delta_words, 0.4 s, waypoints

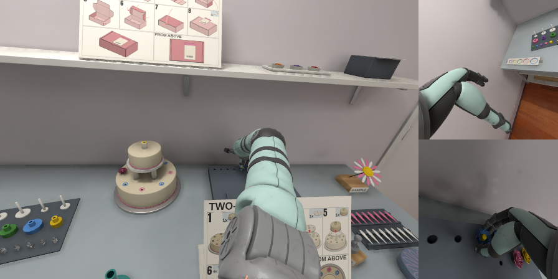R 224 564 749, 0 100 0, 55 0 83, 30, tips 12 17 104, 21 59 105, 5 60 105. L -487 109 -273, 0 100 0, 91 0 -41, 81, tips 13 10 103, 18 -89 104, 3 -90 105. Base. Head -66 27. Camera 615, 4 48 88, 100 -8 0

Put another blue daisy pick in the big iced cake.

R up 61 ccw 3 close 15t500503500i500498500m500499500 L right 0 tipaway 0 B500500500 E501500
